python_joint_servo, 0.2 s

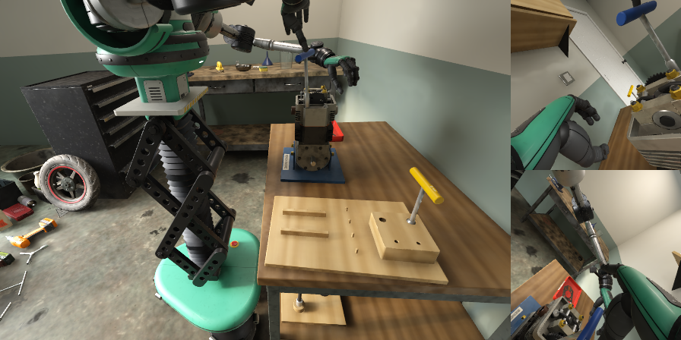R joints 92 46 -83 122 100 -41 -25, 366 58 1192, 24 30 -92, -10 95 29, 96, tips -3 -30 111, 24 128 113, 4 135 116, -15 130 111, -34 116 93. L joints 52 57 -63 87 142 -35 -82, 550 154 1044, 30 -51 -81, -37 72 -59, 42, tips 15 -18 124, 21 -75 125, 4 -76 125, -9 -41 57, -21 -41 52. Torso joints 376. Base. Camera 316 -740 1242, -10 85 -51, 100 8 -6
right.servo_j([1.602, 0.801, -1.441, 2.135, 1.740, -0.713, -0.433])
right.gripper.move(0.096)
right.move_thumb(-0.003, -0.030, 0.111)
right.move_index(0.024, 0.128, 0.113)
right.move_middle(0.004, 0.135, 0.116)
right.move_ring(-0.015, 0.130, 0.111)
right.move_little(-0.034, 0.116, 0.093)
left.servo_j([0.901, 0.998, -1.093, 1.518, 2.483, -0.617, -1.426])
left.gripper.move(0.042)
left.move_thumb(0.015, -0.018, 0.124)
left.move_index(0.021, -0.075, 0.125)
left.move_middle(0.004, -0.076, 0.125)
left.move_ring(-0.009, -0.041, 0.057)
left.move_little(-0.021, -0.041, 0.052)
torso.move(0.376)
base.move(0.000, 0.000, 0.000)

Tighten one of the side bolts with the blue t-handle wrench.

right.servo_j([1.615, 0.770, -1.394, 2.070, 1.850, -0.807, -0.519])
right.move_thumb(0.004, -0.030, 0.113)
right.move_index(0.024, 0.129, 0.112)
right.move_ring(-0.015, 0.130, 0.110)
right.move_little(-0.034, 0.115, 0.094)
left.servo_j([0.900, 0.997, -1.092, 1.515, 2.484, -0.619, -1.427])
left.move_little(-0.021, -0.040, 0.052)
